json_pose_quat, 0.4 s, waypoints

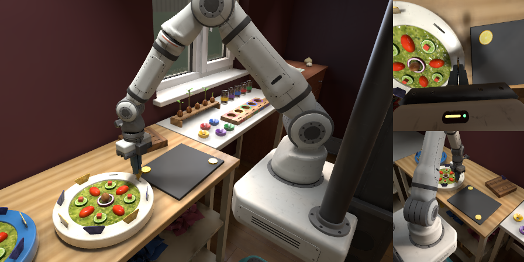R 497 267 893, -1 0 -100, 2 -100 0, 2. Base. Camera -101 689 1406, 56 -69 -45, -77 -64 3
{"arm": {"position": [0.497, 0.267, 0.893], "rotation": [0.001, -1.000, -0.009, 0.006], "gripper": 0.002}, "base": [0.000, 0.000, 0.000]}

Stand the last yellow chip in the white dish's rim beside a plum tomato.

{"arm": {"position": [0.496, 0.267, 0.887], "gripper": 0.006}}
